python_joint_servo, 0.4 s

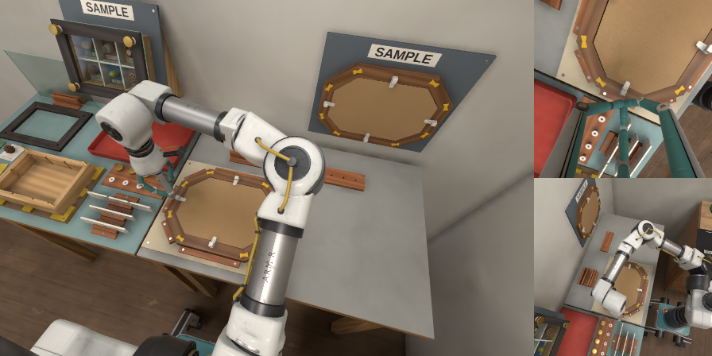R joints 129 8 -97 88 -66 87 82, 483 132 919, 0 0 -100, -100 7 0, 0, tips 0 -3 199, 4 4 199, -4 4 199. Torso joints 174. Base. Camera 186 -238 1583, 53 13 -84, 25 -97 1
arm.servo_j([2.243, 0.134, -1.699, 1.543, -1.146, 1.524, 1.438])
arm.gripper.move(0.000)
arm.move_thumb(0.000, -0.003, 0.199)
arm.move_index(0.004, 0.004, 0.199)
arm.move_middle(-0.004, 0.004, 0.199)
torso.move(0.174)
base.move(0.000, 0.000, 0.000)

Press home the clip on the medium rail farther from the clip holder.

arm.servo_j([2.256, 0.110, -1.695, 1.524, -1.131, 1.527, 1.497])
arm.gripper.move(0.013)
arm.move_thumb(0.000, 0.010, 0.194)
arm.move_index(-0.011, -0.006, 0.192)
arm.move_middle(0.010, -0.006, 0.192)
